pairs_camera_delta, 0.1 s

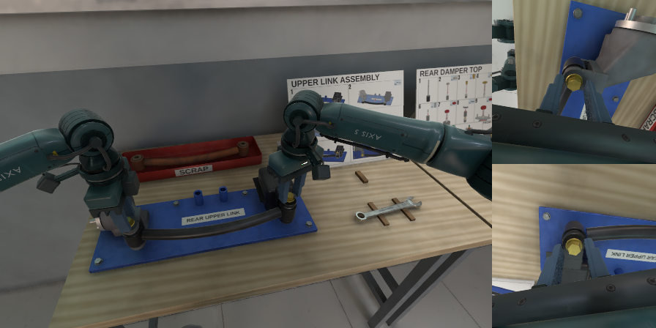R 103 68 563, 0 78 63, -85 33 -41, 31. L -250 114 507, -1 78 62, -18 -61 77, 31. Base. Head -11 39. Camera 538, 0 -78 -63

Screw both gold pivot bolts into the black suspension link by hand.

R: position x=+0 y=+0 z=+0 rotation rx=+0.0 ry=-2.7 rz=-2.2 | L: position x=+0 y=+0 z=+0 rotation rx=+0.0 ry=-2.7 rz=-2.1 | base forward=+0 left=+0 turn_left=+0.0 | head pan=+0.1 tilt=+0.0
